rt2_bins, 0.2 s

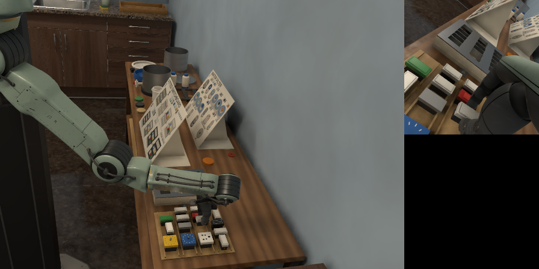R 382 509 67, -1 1 -100, -93 37 1, 6, tips 19 37 148, 21 73 150, 8 52 82, -13 49 73. Base. Camera 1085 -116 927, -67 55 -49, 58 81 12

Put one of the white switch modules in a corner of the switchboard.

0 119 134 148 128 128 128 255 128 128 128 128 128 128 128 128 126 128 129 127 128 128 128
